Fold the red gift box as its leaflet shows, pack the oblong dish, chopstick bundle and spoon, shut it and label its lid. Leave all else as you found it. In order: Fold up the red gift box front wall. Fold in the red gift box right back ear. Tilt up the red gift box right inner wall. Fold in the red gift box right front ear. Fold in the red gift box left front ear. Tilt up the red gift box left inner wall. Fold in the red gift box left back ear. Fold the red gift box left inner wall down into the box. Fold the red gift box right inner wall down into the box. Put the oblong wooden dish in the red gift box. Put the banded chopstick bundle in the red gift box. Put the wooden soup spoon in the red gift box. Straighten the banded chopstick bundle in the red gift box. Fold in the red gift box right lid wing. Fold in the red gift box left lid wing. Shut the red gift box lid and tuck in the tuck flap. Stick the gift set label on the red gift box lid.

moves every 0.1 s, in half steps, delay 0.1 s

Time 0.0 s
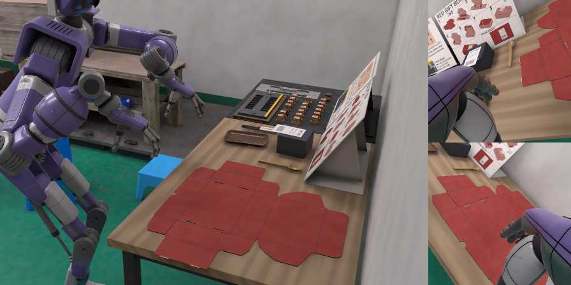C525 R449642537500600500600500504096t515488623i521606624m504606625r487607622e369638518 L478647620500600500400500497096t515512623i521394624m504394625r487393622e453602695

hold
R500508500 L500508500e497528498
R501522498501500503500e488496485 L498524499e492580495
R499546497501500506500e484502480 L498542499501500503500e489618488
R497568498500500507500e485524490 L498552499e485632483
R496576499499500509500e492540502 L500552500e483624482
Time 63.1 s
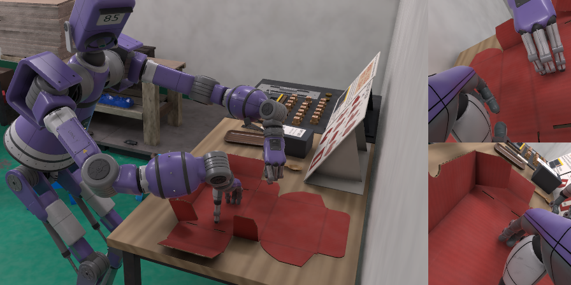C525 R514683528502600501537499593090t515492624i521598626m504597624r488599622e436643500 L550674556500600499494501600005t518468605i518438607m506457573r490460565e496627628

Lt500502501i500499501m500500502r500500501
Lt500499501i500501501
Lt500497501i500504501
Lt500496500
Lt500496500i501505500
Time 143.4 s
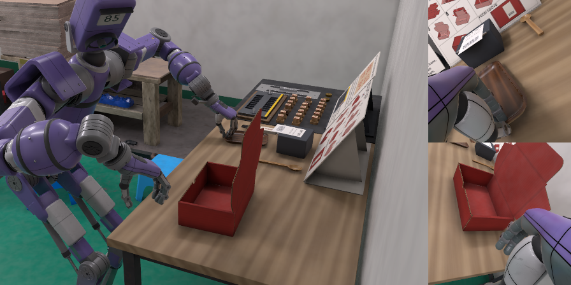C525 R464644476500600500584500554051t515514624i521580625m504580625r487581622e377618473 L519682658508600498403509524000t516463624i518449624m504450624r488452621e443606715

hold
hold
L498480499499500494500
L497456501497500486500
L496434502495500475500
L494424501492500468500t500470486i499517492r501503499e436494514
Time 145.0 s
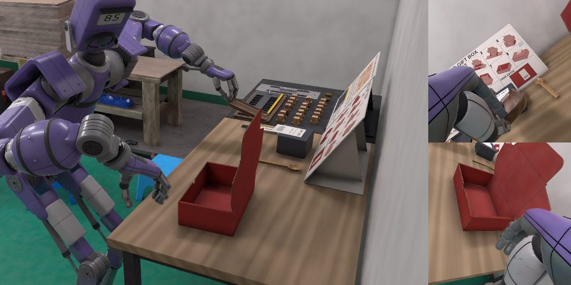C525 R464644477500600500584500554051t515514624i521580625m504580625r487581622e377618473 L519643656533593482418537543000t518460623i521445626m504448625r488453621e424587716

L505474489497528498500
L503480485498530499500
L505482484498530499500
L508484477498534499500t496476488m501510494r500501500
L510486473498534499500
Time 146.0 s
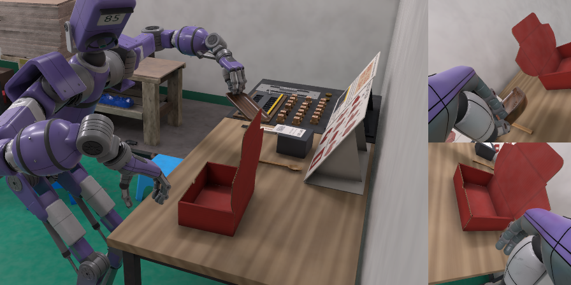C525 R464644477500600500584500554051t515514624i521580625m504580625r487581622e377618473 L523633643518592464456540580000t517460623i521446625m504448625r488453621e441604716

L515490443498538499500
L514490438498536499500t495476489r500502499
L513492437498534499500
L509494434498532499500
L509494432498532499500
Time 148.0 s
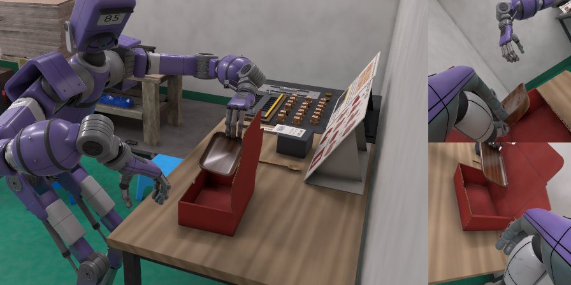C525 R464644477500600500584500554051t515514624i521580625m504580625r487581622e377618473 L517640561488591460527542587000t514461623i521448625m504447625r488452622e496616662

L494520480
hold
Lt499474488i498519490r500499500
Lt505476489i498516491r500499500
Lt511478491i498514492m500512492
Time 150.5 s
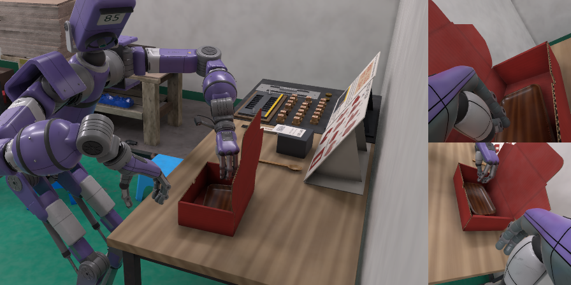C525 R464644477500600500584500554051t515514624i521580625m504580625r487581622e377618473 L514668550505597474484526595000t510454621i520456622m504447625r488453620e498608655

L502506501504500501500t503505502i500494503m500502500r499497501
Lt503504501m500502499
hold
L501502496502502501500i501498500
L503506478507514500500t502502501i501498501m500499500r500498500
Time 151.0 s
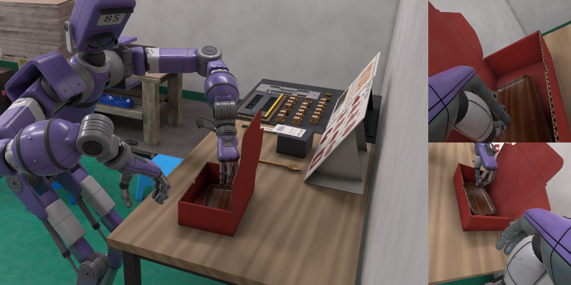C525 R464644477500600500584500554051t515514624i521580625m504580625r487581622e377618473 L514672550502598483486518597000t512458622i522451625m503448626r487450621e498607652

L503510454513528499500t501504501i501494501m500496500r500495500
L501514439517534499500t501505501i501492501m500494500r500493500
L499516435516534501500i500493500
L495522435514530500500t501502501i499492501
L490530434511524498500i499495500
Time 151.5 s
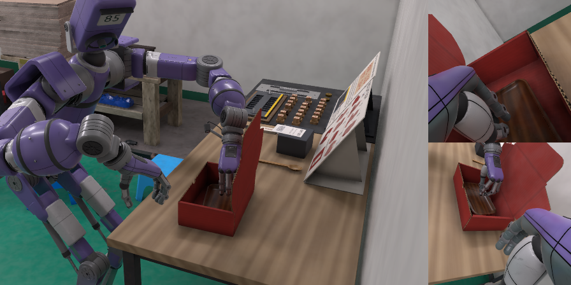C525 R464644476500600500584500554051t515514624i521580625m504580625r487581622e377619473 L515675539499600494509506599005t514463623i523444627m503443625r487443621e499613635

L488526442507516497500t501500501i499501499m501500500
L487518451504508498500e484508437
L483508460501504498500
L480502468
L479502474
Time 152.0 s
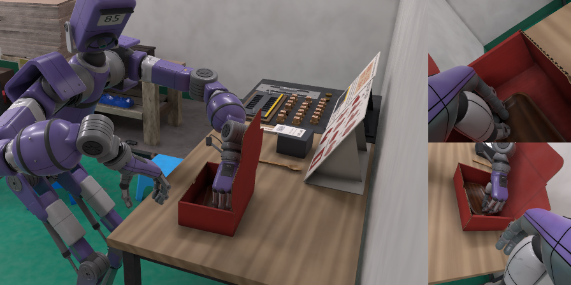C525 R464644477500600500584500554051t515514624i521580625m504580625r487581622e377619473 L512681526499600500522500598006t515464625i521442626m504443625r487442621e495618615

L481498481t500502500i500498499m499498500r500498500
L489478495t500508500i500492499m499491500r500492500
L497452512t500513500i500487500m500486500r500490500
L498428525500498500500t500515500i500485500m500484500r500485500e515446536
L489416531500496500500t500501500i499500500m501500500r500499500
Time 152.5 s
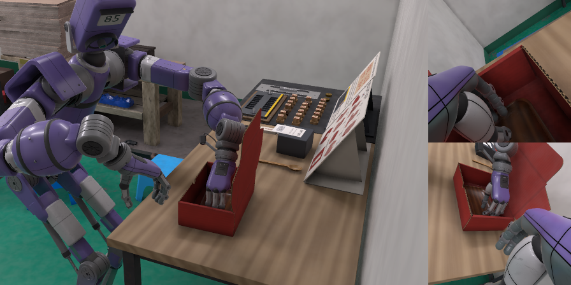C525 R464644476500600500584500554051t515514624i521580625m504580625r487581622e377619473 L507678521500600500522500597016t515469625i521438625m504437625r487437621e495615615

L480418537500494500500t500501500i500499500m500500501r500498500
L475428546502494501500t500505500i500495500m500496500r500495500
L475440565502492501500t500513500i500487500m500487500r500487500
L472454580502492501500t500515500i500486500m500486500r500486500e505452587
L472464587499492502500m500491500e498454594
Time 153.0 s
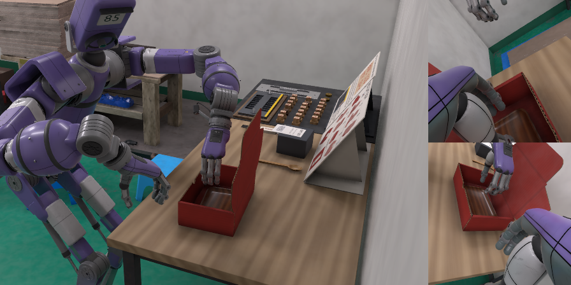C525 R464644476500600500584500554051t515514624i521580625m504580625r487581622e377618473 L503658532500600500518500598038t515480625i521426625m504426626r487426621e498599630

L475470582501492503500e494464587
L486482551502494501500e495484552
Le498496518
hold
hold
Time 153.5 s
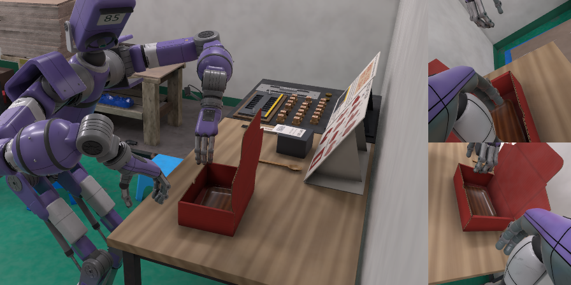C525 R464644477500600500584500554051t515514624i521580625m504580625r487581622e377618473 L497650550500600500511500599063t515492625i521415625m504415626r487414621e497592647

hold
B503505498
B508512494
B513521490
B517527487
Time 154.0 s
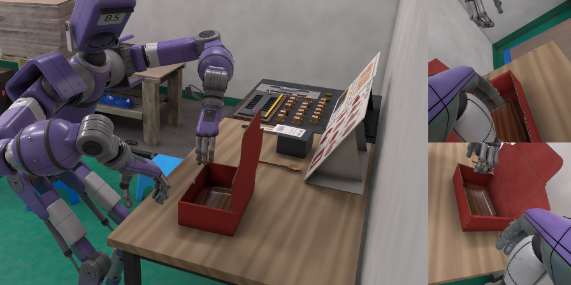C525 R464644477500600500584500554051t515514624i521580625m504580625r487581622e378618475 L499650550500600500512500599063t515492625i521415625m504415626r487414621e500592647

B519530485
B519529485
B517526487
L498500499 B513521490
B508513493
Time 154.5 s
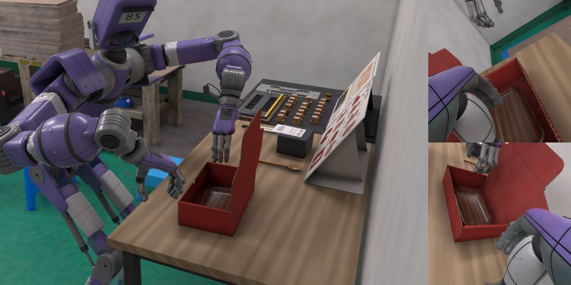C525 R472644483500600500587500550051t515514624i521580625m504580625r487581622e386618486 L510650554500600500517500599063t515492625i521415625m504415626r487414621e516592651

hold
hold
hold
hold
hold
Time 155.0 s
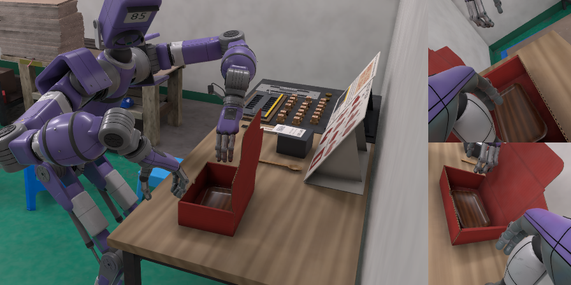C525 R474644485500600500588500548051t515514624i521580625m504580625r487581622e387618488 L513650555500600500519500598063t515492625i521415625m504415626r487414621e520592652

hold
hold
Li500499500
Lt501503500i499496501m500507498r500503500
Lt500509500i497489500m500526486r501521494
Lt500515499i495484499m501536468r501538476
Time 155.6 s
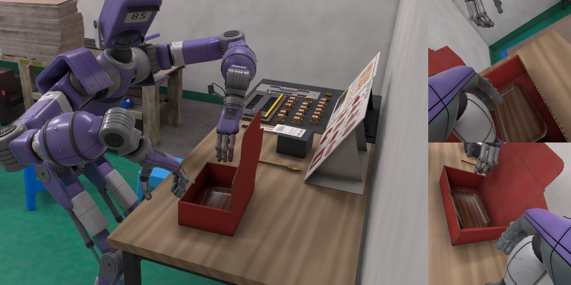C525 R474644485500600500588500548051t515514624i521580625m504580625r487581622e387618488 L513650556500600500518500598063t515493625i521413626m504417625r487415621e520592652

Lt500516498i495485497m502530457r502539454
Li497492498m502514466r503520457
Lm501504483r501506476
Lr500501493
Lm500500498r500500495
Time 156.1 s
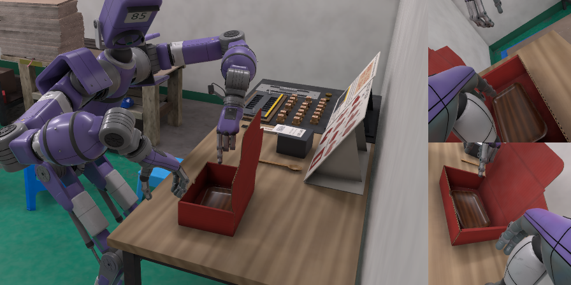C525 R474644485500600500588500548051t515514624i521580625m504580625r487581622e387618488 L513650556500600500518500598072t515512623i515394624m506456576r490460571e520592652

L503500509t500491501i500504501m500500499
L513502535t500485502i500509502
L525502561500502500500t500486499i500511501
L530502575t500488492i500513496
L531502580500504500500t501488485i500512492e490512574
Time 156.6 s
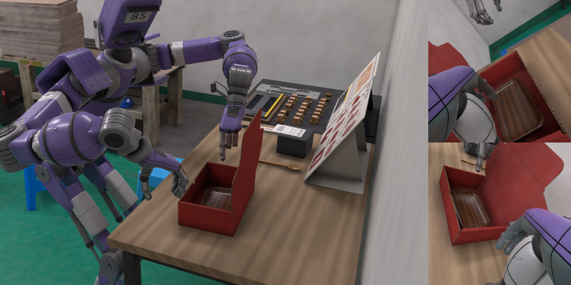C525 R474644485500600500588500548051t515514624i521580625m504580625r487581622e387618488 L515650560500600500519500598057t515501624i515401625m506457574r490460566e520594659

L534502584t501490485i500512485e485510574
L536502588502504501500t500495491i500506490e481514576
L538504592t500498496i500503492e477516576
L538502592502502501500t500498500i500501500
L538502596500502500500t500500499i500500499
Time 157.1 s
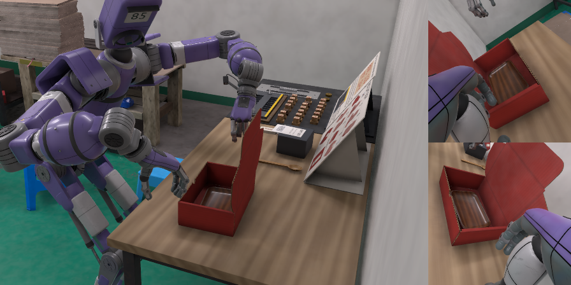C525 R474644485500600500588500548051t515514624i521580625m504580625r487581622e387618488 L525651585500600500522500598031t516485607i515420610m506457574r490460566e515597679

L539502597500504500500t500498500i500502500
L542502601502504501500t500495499i501506498m500500498r500500498e468510560
L542502601502504501500t500501500i500501498m500500501r501500500
L540502600t500502500i500499498m500500501r500500501
L542504601503504499500m500500501
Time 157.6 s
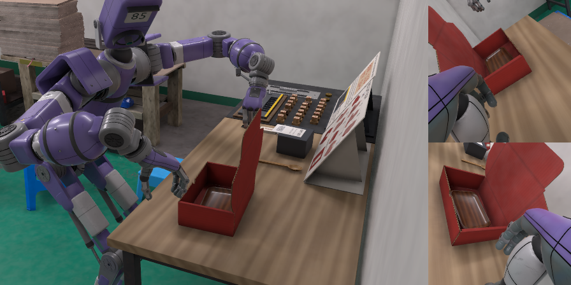C525 R474644485500600500588500548051t515514624i521580625m504580625r487581622e387618488 L536651611500600499525500597026t516481607i516425608m506457573r490460565e507602697

L540506600503504499500
L539504597
L541504595500502500500e480502523
L540504593500504500500e486498515
L538506592502504501500e493500507
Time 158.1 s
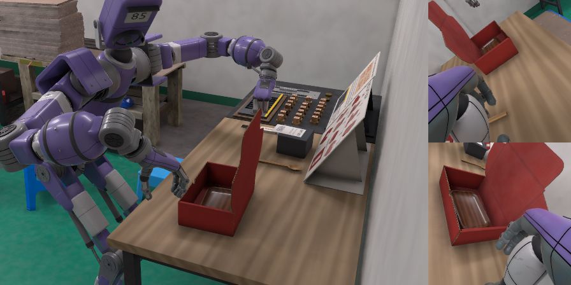C525 R474644485500600500588500548051t515514624i521580625m504580625r487581622e387618488 L545652636500600500527500596029t516484607i516422607m506457575r490460566e499605706

L537508591502504501500e498502503
L534510587
L535518585503502499500
L535540582503504499500
L534562577
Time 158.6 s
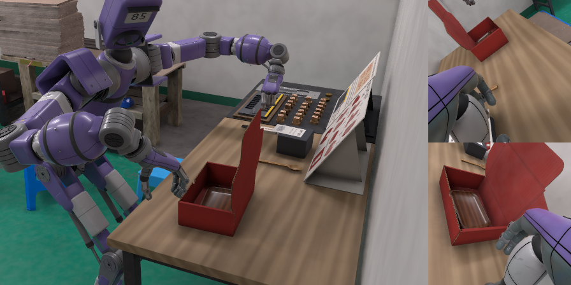C525 R474644485500600500588500548051t515514624i521580625m504580625r487581622e387618488 L555654660500600499530501595029t516484607i516422607m506457575r490460566e498605707

L530572572501504498500
L524564559
L513538532
hold
hold
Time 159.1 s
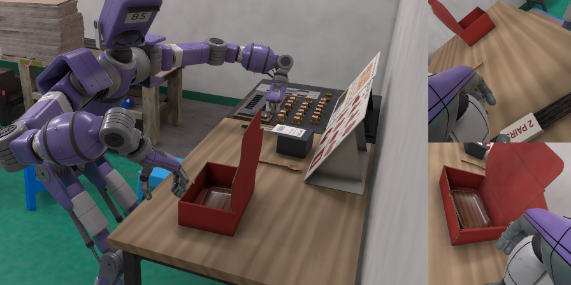C525 R474644485500600500588500548051t515514624i521580625m504580625r487581622e387618488 L563670679500600499533501594029t516484607i516422607m506457575r490460566e503611701

L500500500502500501500
hold
L501510498
L501538498
L499564497e509516487
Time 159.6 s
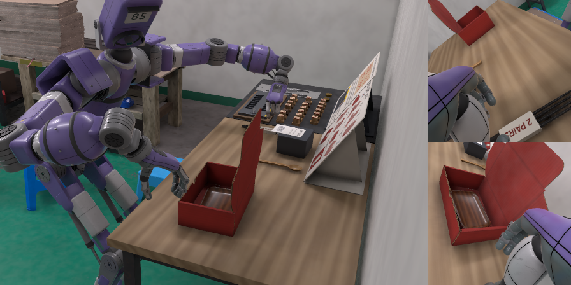C525 R474644485500600500588500548051t515514624i521580625m504580625r487581622e387618488 L563670679500600500533500594029t516484607i516422607m506457575r490460566e504611701

L499570497
L500558500
L500548500
L500534500
L500518500
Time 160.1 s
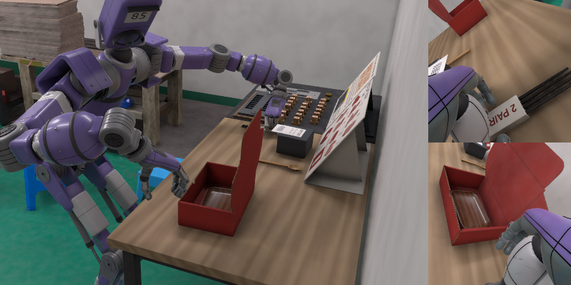C525 R474644485500600500588500548051t515514624i521580625m504580625r487581622e387618488 L563685678500600500533500594029t516484607i516422607m506457575r490460566e506617697

Lt500499500i500501500
Lt501495500i501505501
hold
Lt501495500i501505501
Li500505501
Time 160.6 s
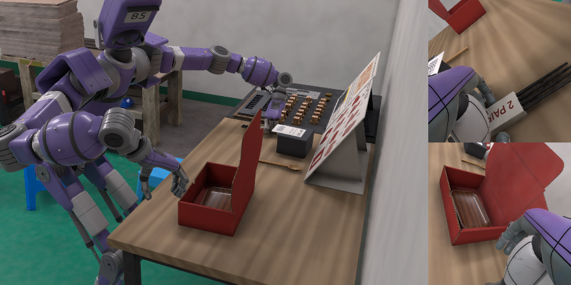C525 R474644485500600500588500548051t515514624i521580625m504580625r487581622e387618488 L563688678500600500533500594024t516480607i517426607m506457575r490460566e506617696

Lt500498500
Li500505501
Lt500498500i500505501
Lt500499500i500500501
Lt500497499i500502499m500500499r500500499
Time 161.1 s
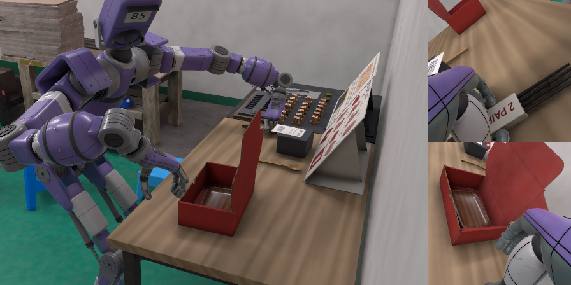C525 R474644485500600500588500548051t515514624i521580625m504580625r487581622e387618488 L563688678500600500533500594019t517478606i517432607m506457574r490460566e506618696

Lt501494498i501504498m500500497r500500497
Lt500493498i501507498
Lm500500497r500500497
Li501508498m500500497r500500497
Lm500500497
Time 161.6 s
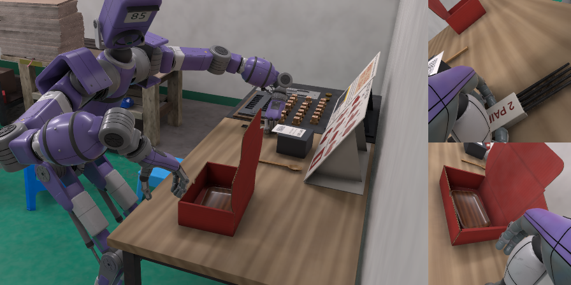C525 R474644485500600500588500548051t515514624i521580625m504580625r487581622e387618488 L563688678500600500533500594017t517476606i517431607m506457571r490459563e506618696

Lt501493498m500500497r500500497
hold
Lm500500497r500499497
hold
Lm500500497r500499498
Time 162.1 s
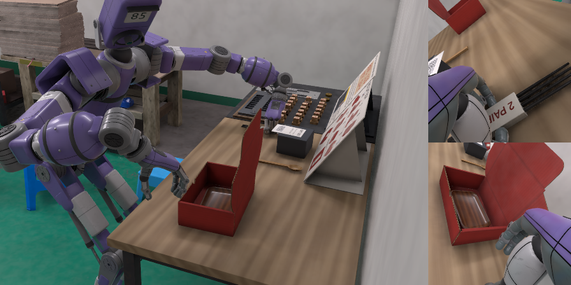C525 R474644485500600500588500548051t515514624i521580625m504580625r487581622e387618488 L563688678500600500533500594017t517476606i517431607m506456566r490459558e506618696

hold
Lm500499498r500499498
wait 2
L499498502
L499490502
L500468500
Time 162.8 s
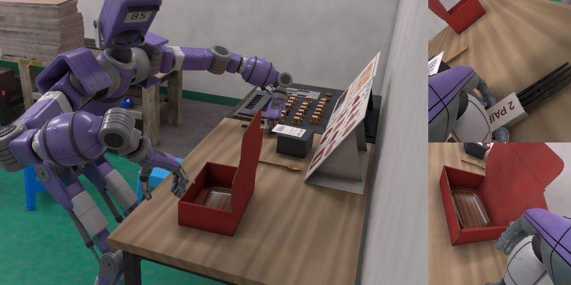C525 R474644485500600500588500548051t515514624i521580625m504580625r487581622e387618488 L563688678500600500533500594018t517476606i517431607m506455563r490457555e506617696

L500446500
L500422500
L500404500
L498418496
L495454492500498500500
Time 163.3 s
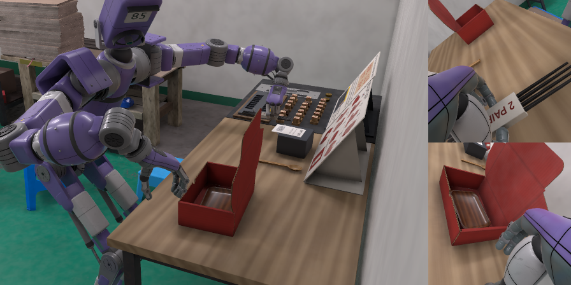C525 R474644485500600500588500548051t515514624i521580625m504580625r487581622e387618488 L563672678500600500533500594018t517476606i517431607m506455563r490457555e504611701

L492480483499492502500
L489486476497490501500
L486488467498486499500e479488525
L481488459498482499500
L478488450497480501500
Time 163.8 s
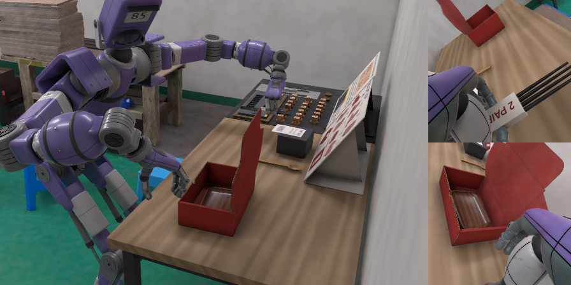C525 R474644485500600500588500548051t515514624i521580625m504580625r487581622e387618488 L560664672501600500524500597018t517476606i517431607m506455563r490457555e499608706

L473490442497478501500
L470490435496476499500
L466490431496474499500
L465490425496470499500
L464492419496470499500
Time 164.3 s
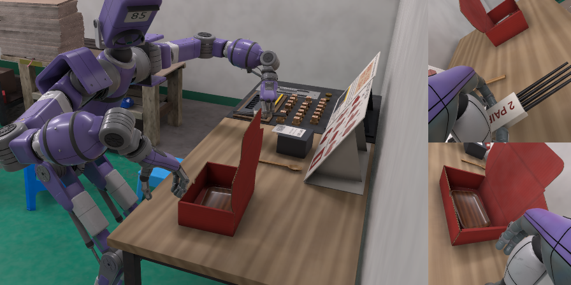C525 R474644485500600500588500548051t515514624i521580625m504580625r487581622e387618488 L552661655501600498502502600018t517476606i517431607m506455563r490457555e492607713

L461492413496468499500
L459494409496468499500
L458494406496468499500
L456494402496468499500
Re500502500 L457494401496468499500e529490478
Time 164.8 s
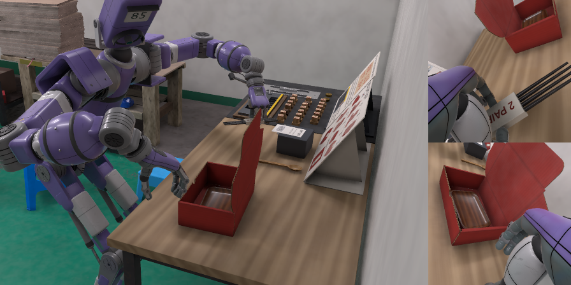C525 R474644485500600500588500548051t515514624i521580625m504580625r487581622e387618488 L543660634503600496476505597018t517476606i517431607m506455563r490457555e490607714

L457494398496468499500e542486465
L458494396496470499500e552486453
L458498396496470499500
L459496395497472498500
L458496392497472498500
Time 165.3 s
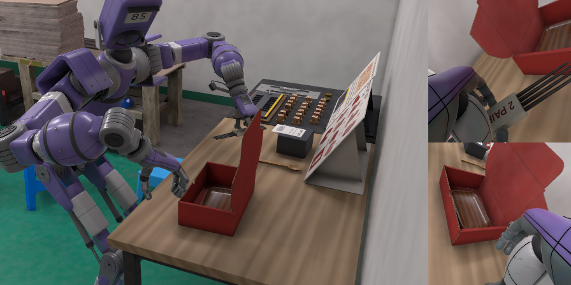C525 R474644485500600500588500548051t515514624i521580625m504580625r487581622e387619488 L530658604505600494448508585018t517476606i517431607m506455563r490457555e502605703

L459498395497474501500
L460498396497478501500e558496381
L463498399497482501500e546496377
L464498398497484498500e535498373
L467500404498490499500e523500384
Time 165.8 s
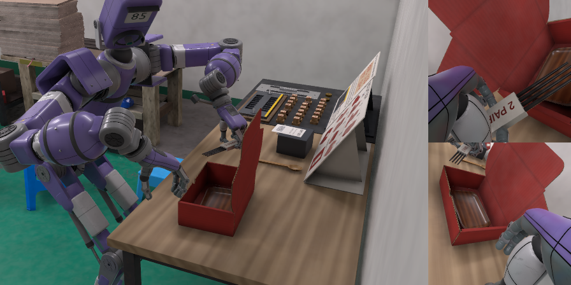C525 R474644485500600500588500548051t515514624i521580625m504580625r487581622e387619488 L520658575507600493432509572018t517476606i517431607m506455563r490457555e518604673

L468500406498494499500e512500386
L478506405500496500500t499494498r500499500e503506390
L490512398e494510391
L503526397e489520402
L512534401e484524411
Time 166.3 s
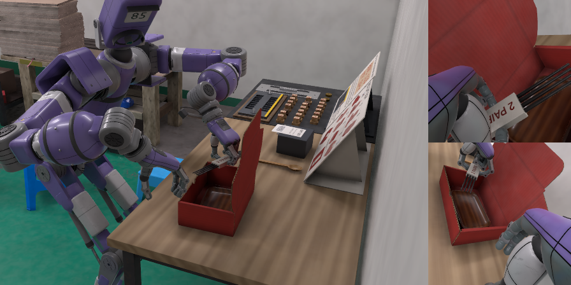C525 R474644485500600500588500548051t515514624i521580625m504580625r487581622e387618488 L514659552507600493428510569018t517476606i517431607m506455563r490457555e521605643

L513526432498500499500
L507512474
L504502498
hold
hold
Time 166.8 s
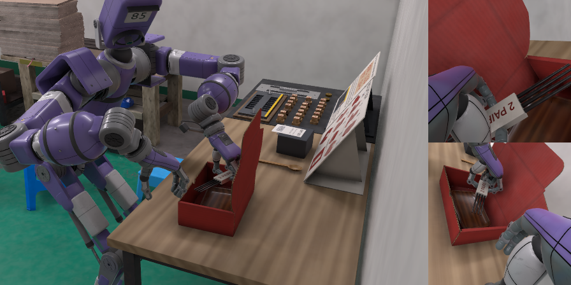C525 R474644485500600500588500548051t515514624i521580625m504580625r487581622e387618488 L516664537507599493428510569018t517476606i517431607m506455563r490456555e518608630

L501518498
L501544498
L501560498
L502560501e496534495
L500552500e496526495
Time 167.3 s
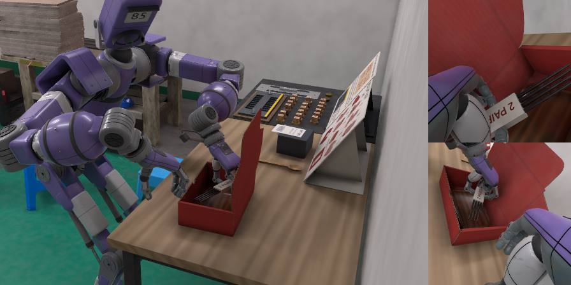C525 R474644485500600500588500548051t515514624i521580625m504580625r487581622e387618488 L516673537507599493428510569018t517476606i517431607m506455563r490456555e518613629

L500542500e497522498
L500532500e497518498
L500526500
L500518500t500497499i501504499
L500508500t500501500i500499500
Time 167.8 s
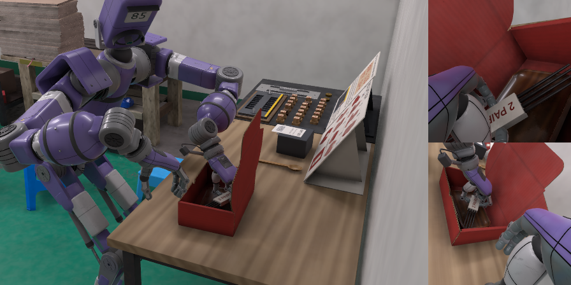C525 R474644485500600500588500548051t515514624i521580625m504580625r487581622e387618488 L516682537507599493428510569018t516476606i517431607m506455563r490456555e517619628

hold
Lt500502500i500498500
Lt500503500i500498500
Lt499504501i499496500
Lt499505500i499494500m500501505r500502504
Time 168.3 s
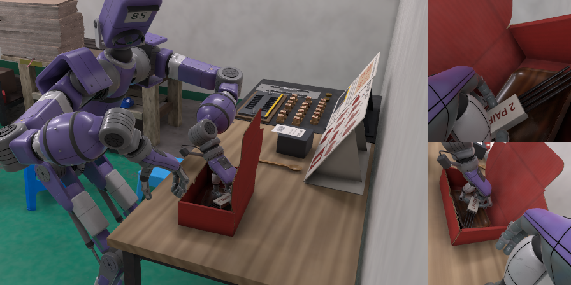C525 R474644485500600500588500548051t515514624i521580625m504580625r487581622e387618488 L516683537508599493428510569022t516479607i517428608m506455563r490456555e517620628

Lm500500506r500503506
Lm500500506r500503507
Lm500500506r500501506
hold
Lm500500503r500500502
